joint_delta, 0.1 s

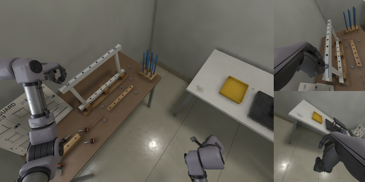R joints -29 5 131 -29 -86 66, 262 -379 205, 0 0 -100, 42 -91 0, 17, tips 15 24 109, 23 69 110, 5 44 74, -11 40 66, -27 37 60. L joints 43 16 89 26 -96 -12, 641 345 408, 0 -1 -100, -96 27 0, 26, tips 15 -27 124, 22 -67 125, 5 -68 125, -12 -43 56, -28 -40 51. Torso joints 546. Base. Head -6 60. Camera 227 -7 923, 50 -6 -87, -11 -99 0

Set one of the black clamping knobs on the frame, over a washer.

R500501501501499500501t500500500i500499500m500500500r500500500l500500500 L513494481490509491485t502480494i499511497m500510497r500500500l500501500 B500500500
